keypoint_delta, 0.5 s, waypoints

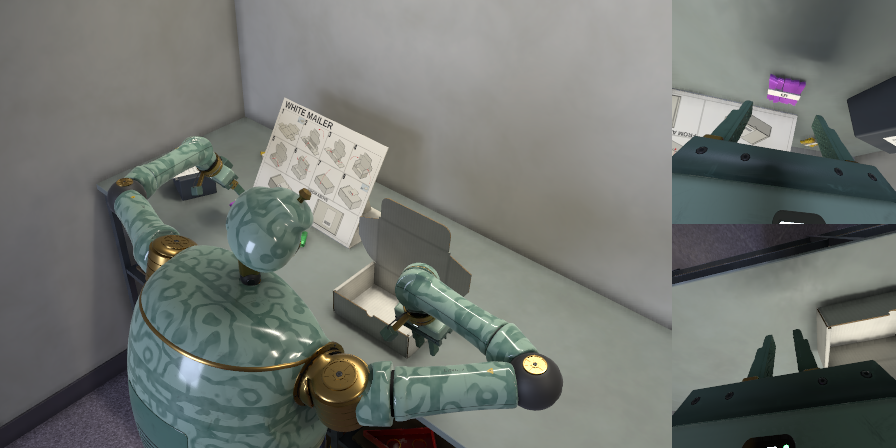R 187 1103 1050, 17 97 19, -74 0 67, 26. L -306 1157 1728, 36 85 38, -72 0 70, 84. Base. Camera 2053, 0 60 80, 100 1 0

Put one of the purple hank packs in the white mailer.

R501500501 L520555515496501501499501504 B500500500
